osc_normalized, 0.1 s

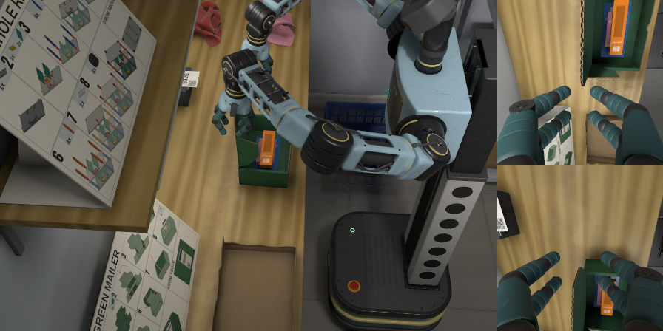R 522 -207 980, 14 1 -99, -99 4 -14, 49, tips 19 -33 131, 19 33 131, -19 33 131, -19 -33 131. L 546 99 1069, 14 0 -99, -99 4 -14, 24, tips 19 20 131, 19 -20 131, -19 -20 131, -19 20 131. Base. Camera 372 1148 2235, 8 -62 -78, -100 -9 -3

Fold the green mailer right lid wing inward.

[-0.006, -0.016, -0.042, 0.007, -0.011, 0.000, 0.11, 0.000, 0.000, 0.000, 0.000, 0.000, 0.000, 0.000, 0.000, 0.000, 0.000, 0.000, 0.000, -0.011, -0.104, -0.025, 0.001, 0.018, 0.001, 0.57, 0.000, 0.000, 0.000, 0.000, 0.000, 0.000, 0.000, 0.000, 0.000, 0.000, 0.000, 0.000, 0.000, 0.000, 0.000]
